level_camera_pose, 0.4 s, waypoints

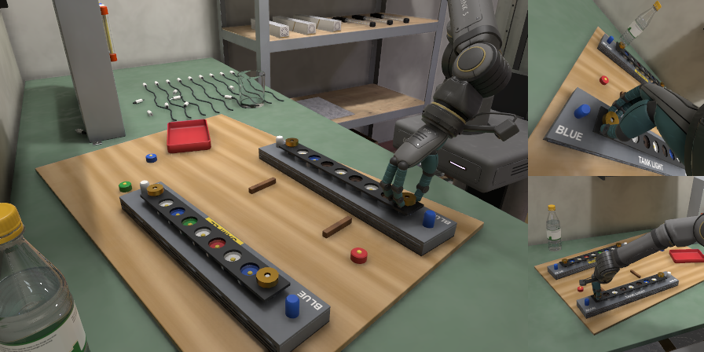R 220 341 556, 0 100 1, -95 0 -32, 21, tips 14 21 104, 18 54 105, 4 55 105. Base. Camera 411, -1 47 88, 100 3 0
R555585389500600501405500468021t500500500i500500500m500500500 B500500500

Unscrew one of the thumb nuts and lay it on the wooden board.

R555586389500600501453501412006t500512497i499492498m500495499
